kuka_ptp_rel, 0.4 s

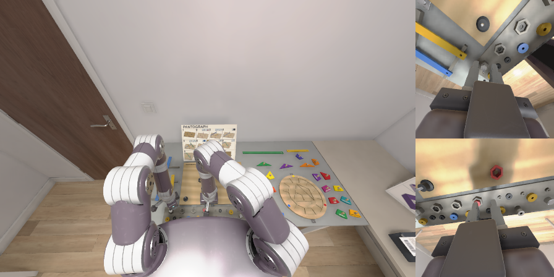R joints -38 54 32 102 0 -8 37, 290 -10 75, 1 0 -100, 1 -100 0, 28. L joints 2 46 47 104 0 -17 -63, 289 200 75, 1 0 -100, -87 -49 -1, 28. Torso joints 870. Base. Camera 20 3 953, 67 -1 -74, -2 -100 0

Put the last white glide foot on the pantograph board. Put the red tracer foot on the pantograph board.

R: PTP_REL {A1 0.47, A2 0.00, A3 0.06, A4 -0.07, A5 0.67, A6 0.07, A7 -1.20}
L: PTP_REL {A1 -0.67, A2 0.11, A3 -0.26, A4 -0.22, A5 0.55, A6 0.49, A7 0.14}
SET_base({forward -22.5, left 29.2, turn_left 0.02})
